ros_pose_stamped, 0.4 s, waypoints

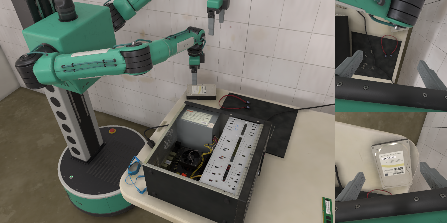R 509 256 113, 0 0 -100, -37 93 0, 110. L 610 246 386, 0 0 -100, 0 100 0, 110. Camera 975 -825 915, -38 65 -66, 89 46 -7
right_pose: {position: {x: 0.5090, y: 0.2557, z: 0.1126}, orientation: {x: -0.187, y: 0.982, z: 0.000, w: 0.000}}
right_gripper: {position: 0.1100}
left_pose: {position: {x: 0.6101, y: 0.2460, z: 0.3864}, orientation: {x: 0.000, y: -1.000, z: 0.000, w: 0.001}}
left_gripper: {position: 0.1100}

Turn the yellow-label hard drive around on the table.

right_pose: {position: {x: 0.5383, y: 0.2685, z: 0.0418}, orientation: {x: -0.182, y: 0.983, z: -0.001, w: 0.002}}
left_pose: {position: {x: 0.6107, y: 0.2465, z: 0.3859}, orientation: {x: 0.001, y: -1.000, z: 0.000, w: 0.001}}
